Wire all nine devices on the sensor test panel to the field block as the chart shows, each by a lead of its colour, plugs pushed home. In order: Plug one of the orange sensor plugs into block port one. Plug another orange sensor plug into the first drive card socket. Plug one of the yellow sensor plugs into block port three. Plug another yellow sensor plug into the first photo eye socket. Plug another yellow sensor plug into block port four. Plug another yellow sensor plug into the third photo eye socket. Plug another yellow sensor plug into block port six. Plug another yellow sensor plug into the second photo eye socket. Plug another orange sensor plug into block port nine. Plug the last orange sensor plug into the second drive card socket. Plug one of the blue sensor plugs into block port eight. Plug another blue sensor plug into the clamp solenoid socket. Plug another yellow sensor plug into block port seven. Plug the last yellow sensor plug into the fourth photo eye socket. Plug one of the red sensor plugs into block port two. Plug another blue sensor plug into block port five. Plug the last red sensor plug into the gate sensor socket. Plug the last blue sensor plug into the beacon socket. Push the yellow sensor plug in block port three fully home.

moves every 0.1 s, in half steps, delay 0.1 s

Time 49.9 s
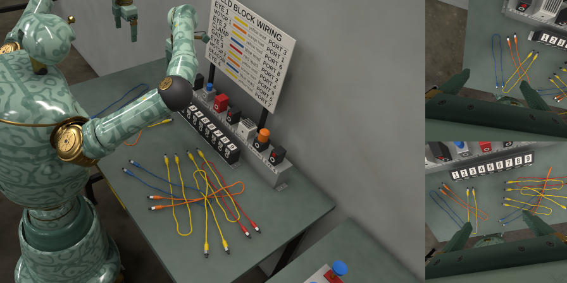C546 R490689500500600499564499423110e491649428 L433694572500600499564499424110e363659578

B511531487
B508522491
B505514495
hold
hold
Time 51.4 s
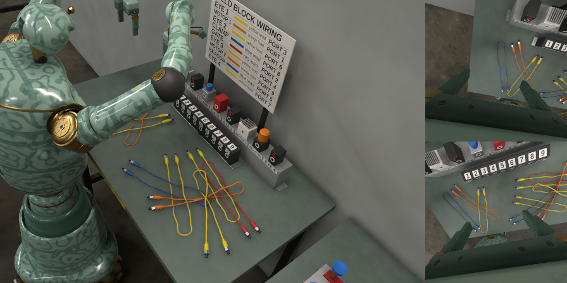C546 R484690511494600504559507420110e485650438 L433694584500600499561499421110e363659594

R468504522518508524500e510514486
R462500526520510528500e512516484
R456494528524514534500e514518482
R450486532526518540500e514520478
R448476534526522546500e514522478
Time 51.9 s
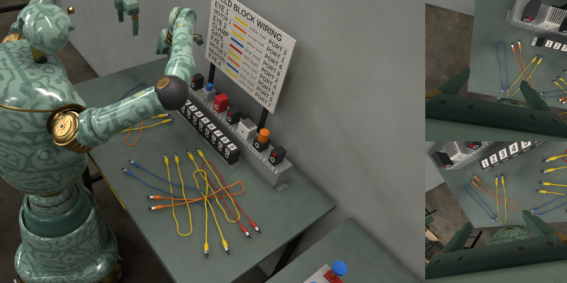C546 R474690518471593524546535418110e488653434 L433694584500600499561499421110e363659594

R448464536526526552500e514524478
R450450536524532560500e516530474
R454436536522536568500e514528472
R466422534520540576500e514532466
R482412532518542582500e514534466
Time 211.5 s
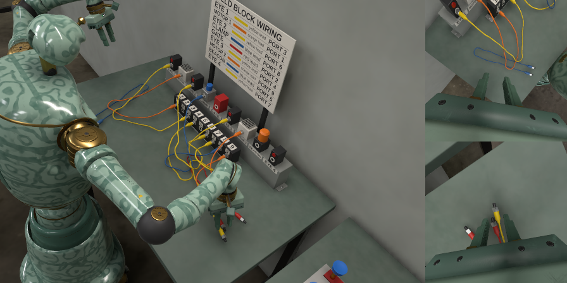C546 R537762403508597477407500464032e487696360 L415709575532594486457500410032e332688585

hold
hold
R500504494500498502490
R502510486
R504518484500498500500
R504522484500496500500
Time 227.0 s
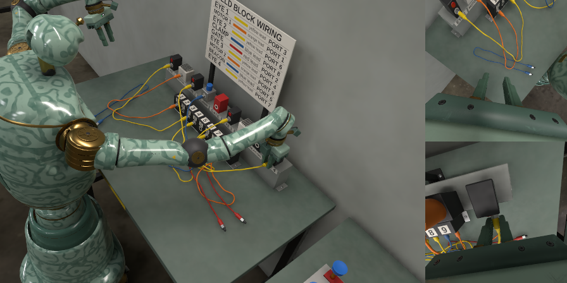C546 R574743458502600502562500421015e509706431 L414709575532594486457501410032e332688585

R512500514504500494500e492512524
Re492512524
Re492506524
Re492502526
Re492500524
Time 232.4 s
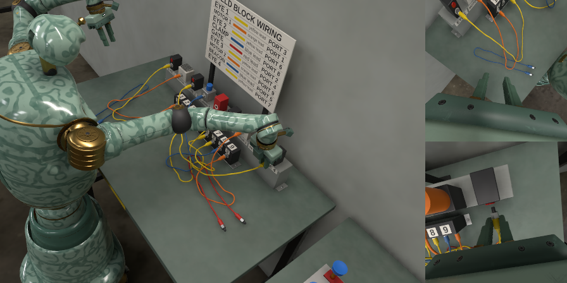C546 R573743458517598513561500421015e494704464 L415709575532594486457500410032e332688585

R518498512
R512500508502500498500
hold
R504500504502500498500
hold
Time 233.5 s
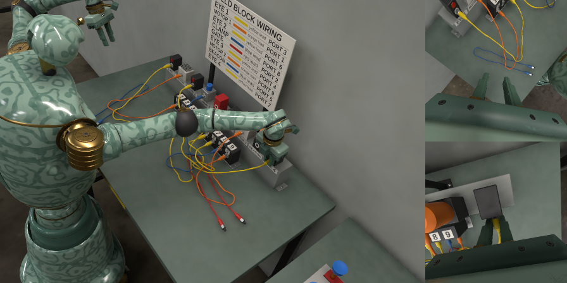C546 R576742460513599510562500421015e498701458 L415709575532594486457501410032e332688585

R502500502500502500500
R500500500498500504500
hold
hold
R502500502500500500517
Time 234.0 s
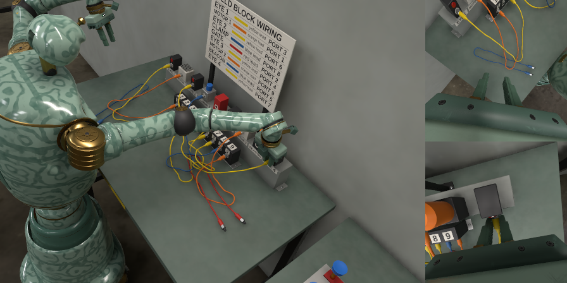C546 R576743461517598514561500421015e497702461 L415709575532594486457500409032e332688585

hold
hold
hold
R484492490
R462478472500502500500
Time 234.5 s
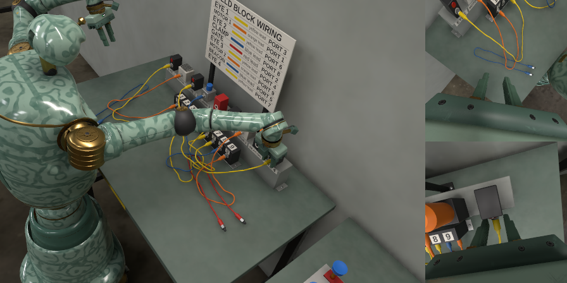C546 R576743461517598514561500421032e497702460 L415709575532594486457500409032e332688585

R436472448500516500500
R416474426500538500500
R414490416500560500500
R428510418500580500500
R440524422500592502500
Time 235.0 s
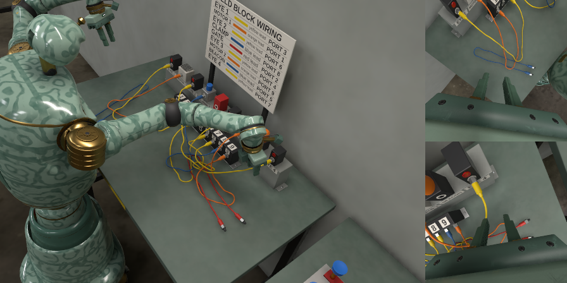C546 R559738444523597508532500405032e487704472 L415709575531594486457500410032e332688585

R444530426498596502500
R444530426498596500500
R444530428498596500500
R446536426500596500500
R446548426500596500500
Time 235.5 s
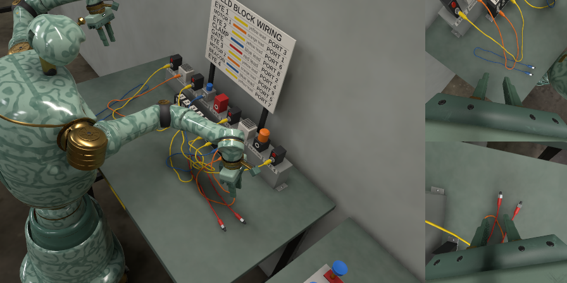C546 R546745426522597490456500410032e480710476 L415709575531594486457500410032e332688585

R454560438498580500500
R470572460498552500500
R484560480498526500500
R492530492500510500500
hold
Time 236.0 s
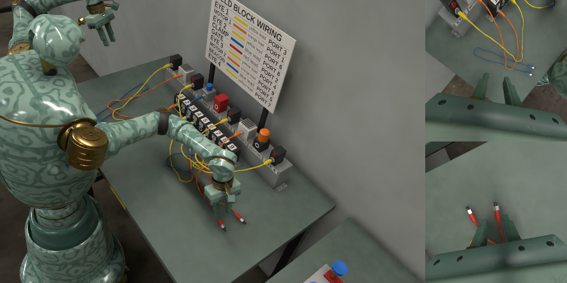C546 R536762413512597479412500452032e479718475 L415709575531594486457500410032e332688585

hold
hold
hold
R502516496500502502500
R502532494498504502500
R502538494
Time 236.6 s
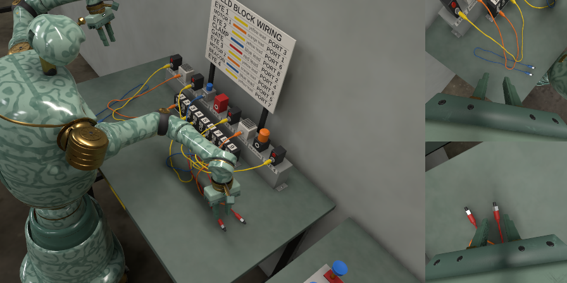C546 R536762413512597479412500452032e479719474 L415709575532594486457500410032e332688585

R500536496500502500500
R500530498
R500524500
R500516500
R500508500
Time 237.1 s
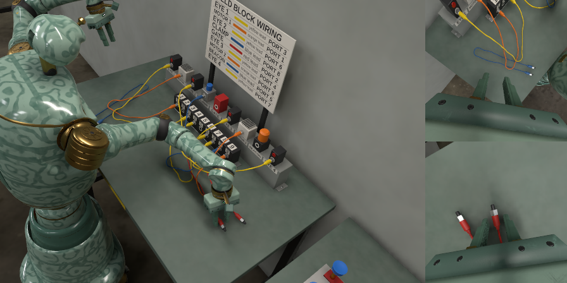C546 R536772412510597478411499454032e478723473 L415709575532594486457500410032e332688585

hold
R498502498
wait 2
R498502500500500500468
hold
R498502498
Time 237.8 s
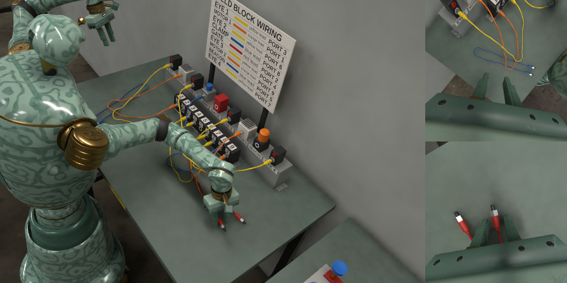C546 R536773412511597478411500454032e478724473 L415709575532594486457500410032e332688585

hold
R500486494e504500496
R504454490
R514422478500494500500
R522404460500486500500
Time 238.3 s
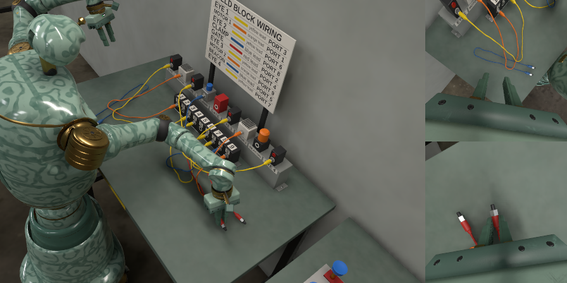C546 R537769411511597478411500454013e479723472 L415709575531594486457500410032e332688585

R532402444500478500500
R540410432500472500500
R544414424496460496500
R544420420490448490500
R540430420486438484500
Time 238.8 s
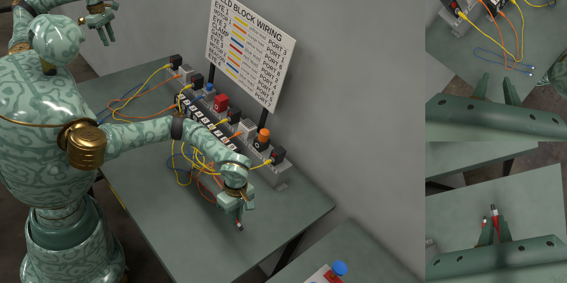C546 R545747398515597481421500438013e494710461 L415709575532594485457500410032e332688585

R536446428484430476500
R528464438484426466500e524514450
R522474448486424460500
R518482452492424460500
R518484454496424460500
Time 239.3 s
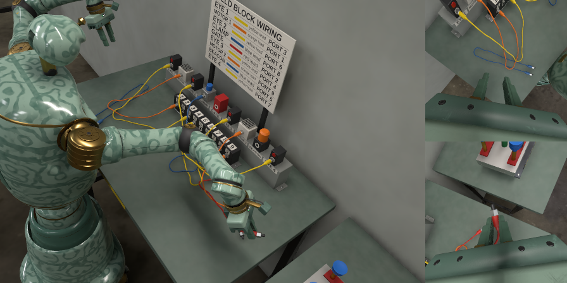C546 R555731379550586490479501402013e503709447 L415709575532594485457500410032e332688585

R516486454504426460500
R516486454510426460500
R514486460514432464500
R510488468514444470500
R504492480510462480500
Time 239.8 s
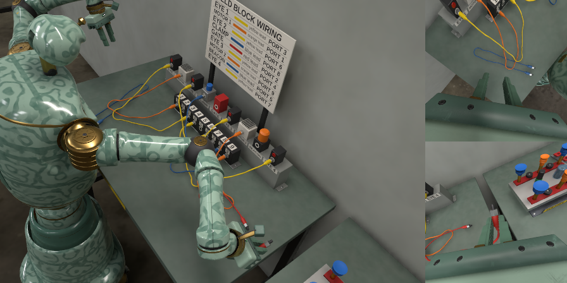C546 R560728368570565531541501409013e511693418 L415709575532594485457500410032e332688585

R502496490504482492500
hold
hold
R498498500
hold
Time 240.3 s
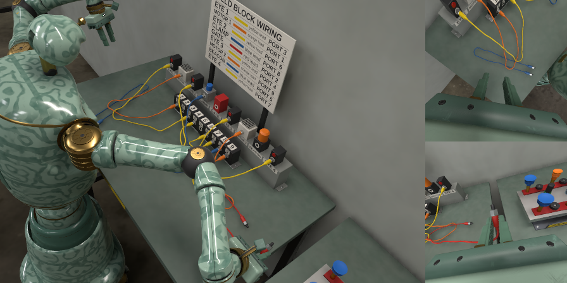C546 R561726364567554551561500421013e510688406 L415709575532594485457500410032e332688585

hold
hold
hold
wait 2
R504492498498500502500
R512478494496500506500e500506498
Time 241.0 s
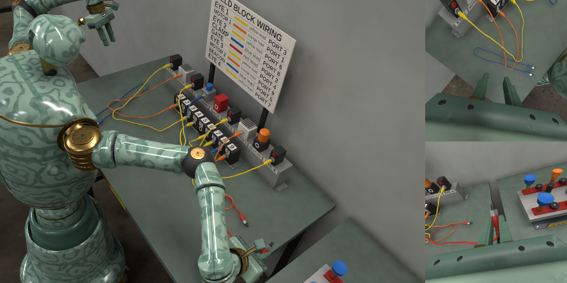C546 R561726364567554551561500421013e510688406 L415709575532594486457500410032e332688585

R522462492492498510500e500512492
R532450498486496516500e500508492
R540444510482494520500e500506490
R546444528480492524500e500506488
R548456546478490526500e498510494
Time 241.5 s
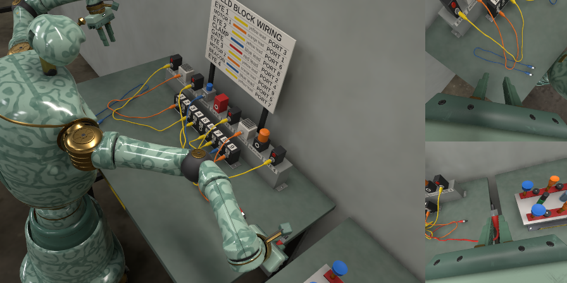C546 R569714365556569546564500423013e510690404 L415709575532594486457500410032e332688585

R546474562476490526500e502510498
R542494574476490526500e502514502
R534516578476490524500e502522510
R524534576478494522500e504530518
R514546568480498520500e504538520
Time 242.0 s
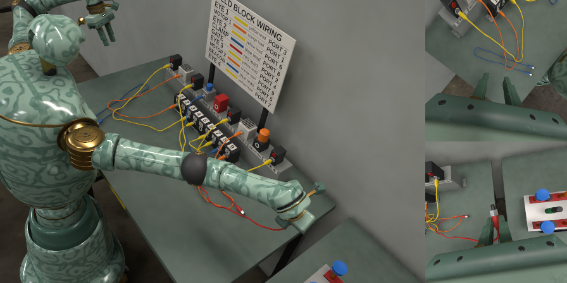C546 R580713383532590531570500429013e510693404 L415709575532594486457500410032e332688585

R508550556484498518500e500536518
R502542538490500512500e500530512
R498522520494500506500e500520506
R498506506498500502500e498508502
hold
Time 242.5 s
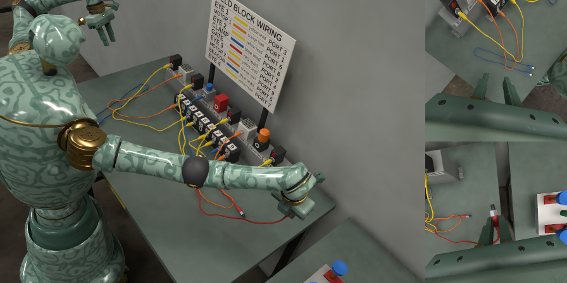C546 R581723394521596520571500429013e510701408 L415709575531594486457500410032e332688585

hold
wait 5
R500494500
R504486502
R506476504
R506470504e500474484
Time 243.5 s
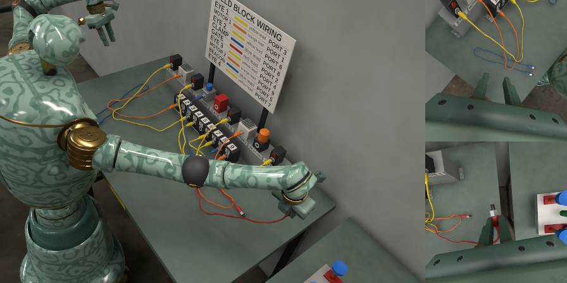C546 R582721394521596521571500429013e510700408 L415709575531594486457500410032e332688585

R508466506e498468480
R510464508e494462480
R508460510e496456482
R508460512e492452486
R508460514e490446486
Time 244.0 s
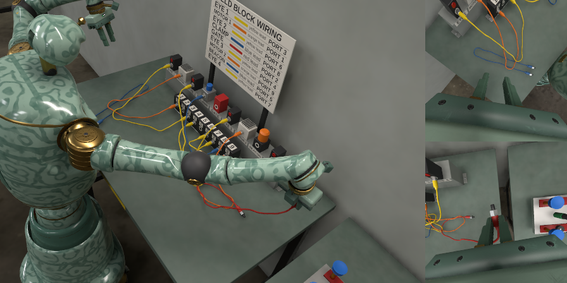C546 R584712396521596520570500429013e509690403 L415709575532594486457500410032e332688585

R506460514
R504464512502502500500
R502468510500502498500e484442500
R498472506498502498500e494474502
R498474508498502498500e494482506
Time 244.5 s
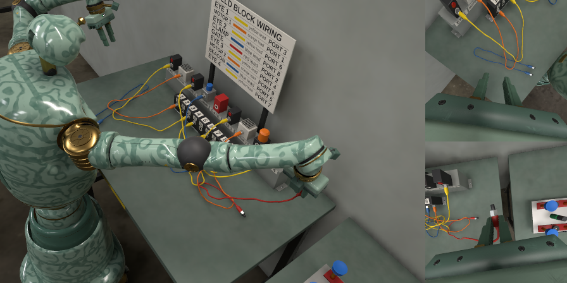C546 R585703400521596521570500428013e506674401 L415709575532594486457500410032e332688585

R498474516e494482508
R496480522500502500500e500490506
R496492520502504502500e500492506
R498500512e502512502
R498502506500504500500e508540482 Le500500502
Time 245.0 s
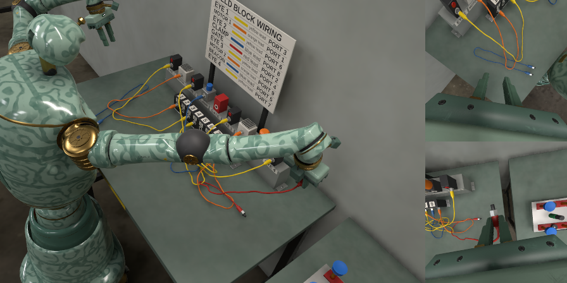C546 R585697404522596519568499427013e506670403 L415709575532594486457500410032e332688585

R494506502500504500500e510554468
R488516504502504502500e504554464
R490518500502506502500e498540464
R490514498502506500500e496528460
R488514496502506500500e496522462
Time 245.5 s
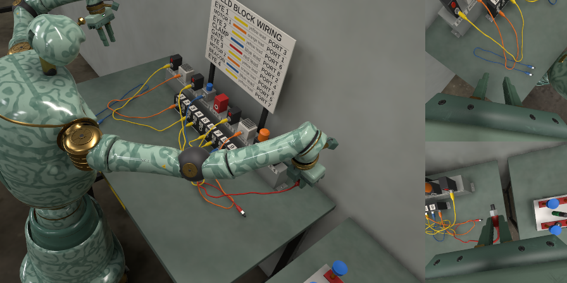C546 R584700405523596518564499423013e507681397 L415709575531594485457500410032e332688586

R490512494e494516470
R494510496500504502500e494506482
Re496504490
R498500498
hold
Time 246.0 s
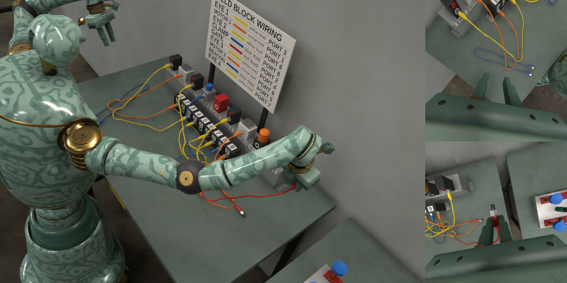C546 R582703405523596517561500421013e506685390 L415709575532594486457500409032e332688586

hold
hold
hold
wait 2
R468508506
R434520516
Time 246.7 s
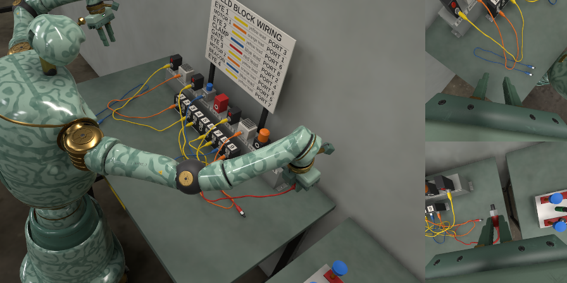C546 R581703405523596518561500421013e506685390 L415709575532594486457500410032e332689586

R404532520500500502500
R386536525500500506500
R374542531
R374542531500498508500
R374544531498498508500
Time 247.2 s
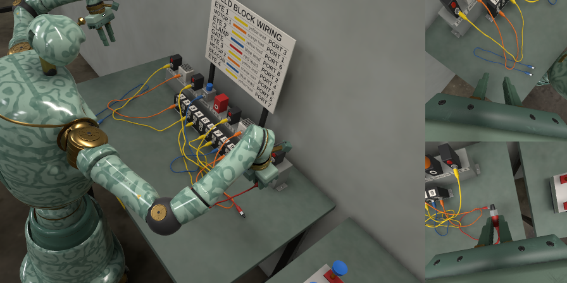C546 R554713411523596515560498420013e492693365 L415709575531594485457500410032e332688586

R376542533
R380540543500500506500
R388538557500500506500
R402536578
R418534596
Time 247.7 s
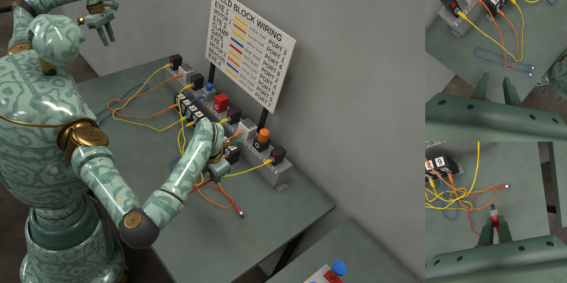C546 R523724423520597514560499420013e478689353 L415709575532594486457500410032e332688586

R435530608
R445526618e590546592
R451524622e589544610
R453522622e579534620
R443524618e565522624 Le496494498
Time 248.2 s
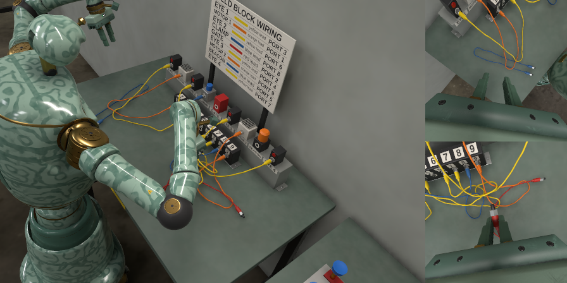C546 R507731452519597514561499420013e497698372 L415709575531594486457500410032e332689586

R433522612e551514624
R421522602e537508626
R412524594e525504626
R406526586e513504626
R402532582e501506630
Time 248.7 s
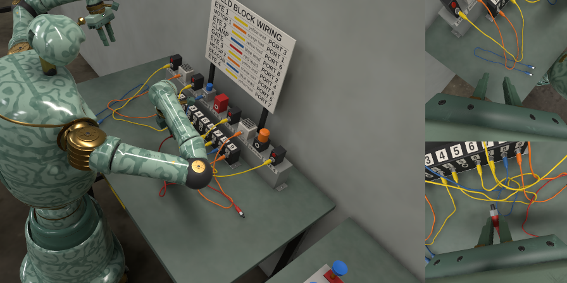C546 R490737478519597513560499420013e510701407 L415709575531594486457500409032e332688585

R408538586e489514630
R422542592e477526624
R439544604e465536616
R461542612e457544602
R493544616e456556580
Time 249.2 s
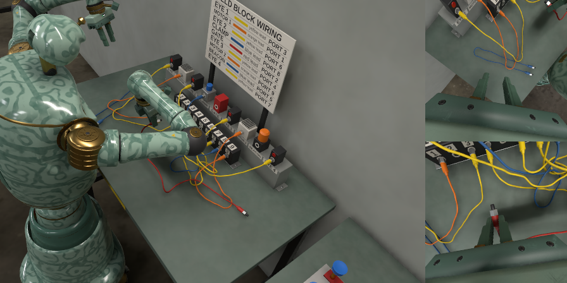C546 R467748505519597513561499420013e506705441 L415709575531594486457500409032e332688585

R525548612e456564558
R555552600e460566536
R574554584e462560524
R572546562e472544514
R558532542e482528510
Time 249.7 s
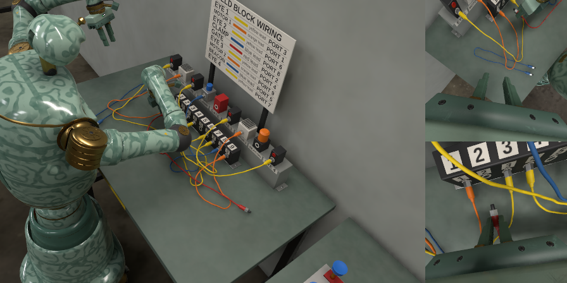C546 R477761532518598513560499420013e494720457 L415709575532594486457500409032e332688585

R540518524
R524510512
R512504502
R504502498500500500500
R502500498
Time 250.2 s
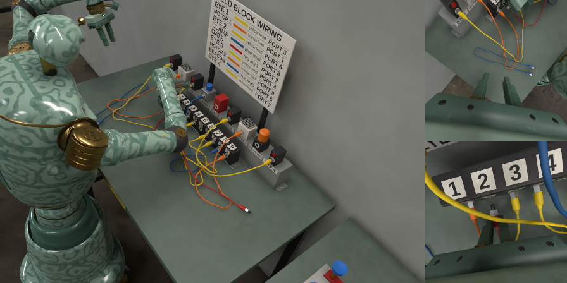C546 R484765537519597514561500421013e491723459 L415709575532594486457500410032e332688585

hold
hold
R506496502
R510496504500498502500
R512496506
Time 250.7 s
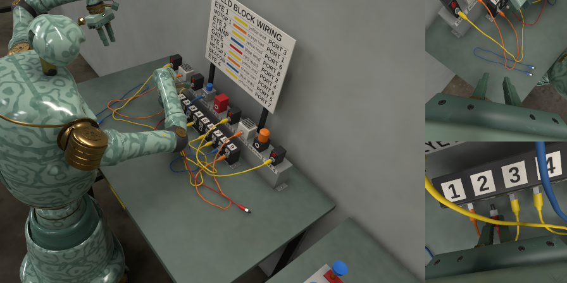C546 R485765538518597514561500421013e491723459 L415709575532594486457500410032e332688585

R514498508
R516498512
R516500512
R514500508
R510500504
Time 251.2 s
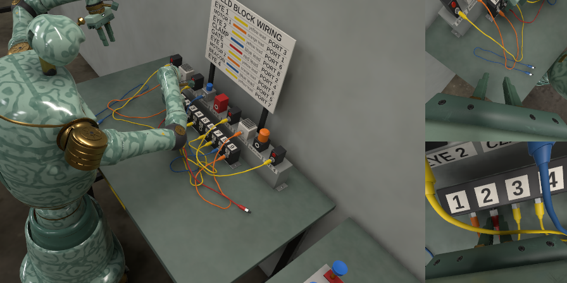C546 R488765540517598514562500421013e490722461 L415709575532594486457500410032e332688585

hold
hold
R514500508
R520500514
R520500514
R514498508
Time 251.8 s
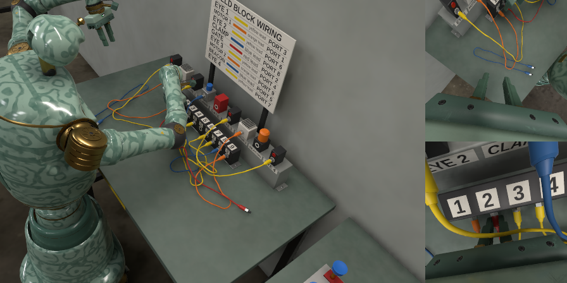C546 R489765541516598513562500421013e490722462 L415709575532594486457501410032e332688585

R510498506
R506498502
R504498502
hold
hold
R504498502500500498519 L498522472500524500500
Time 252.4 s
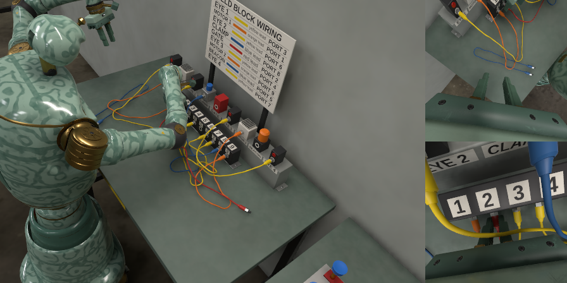C546 R489765541517598514561500421013e490722462 L415709575532594486457500410032e332688585

R502494502 L496546440500552500500
R492472494 L494564412498574500500
R478446482 L491572396498586500500
R470418466502498500500 L491576390500592500500
R470404450500492500500 L491578390500594500500
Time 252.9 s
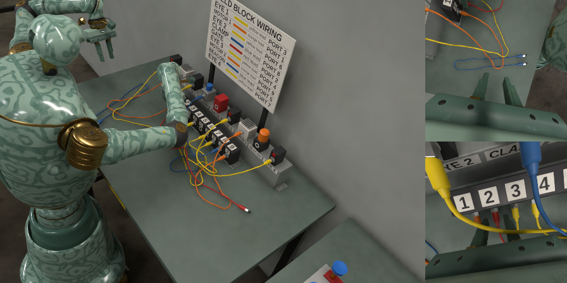C546 R487759540518597514562500421032e491719462 L414722559521594472419500441032e334691586

R486410428500480498500 L493580390500594500500
R508426408500470498500e552466422 L495580392500592500500
R531452392502462498500e551492396 L497586400500586500500
R543472386502456498500e543512380 L494594412500576500500
R545478382502454498500e531520374 L490592438500550500500
